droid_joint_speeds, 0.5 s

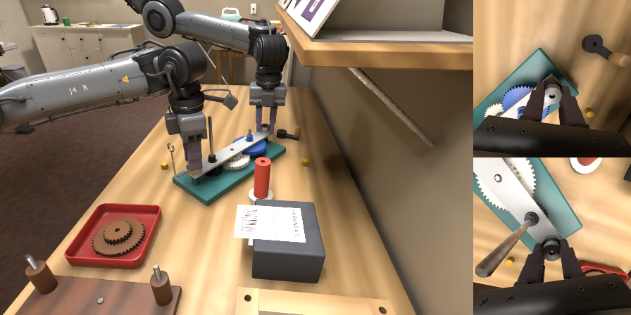R joints 13 9 -44 95 62 -107 135, 417 -103 88, 0 0 -100, 46 -89 0, 29. L joints 39 -1 -13 47 -62 -82 -16, 577 109 76, 0 0 -100, 100 3 0, 27. Torso joints 786. Base. Camera 559 -579 409, -8 84 -54, 100 9 0

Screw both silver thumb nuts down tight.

[-0.06, -0.03, 0.09, 0.04, -0.21, 0.04, -0.44, 0.54, -0.09, -0.05, 0.10, 0.12, 0.23, -0.12, 0.39, 0.61, 0.000, 0.000, 0.000, 0.000]
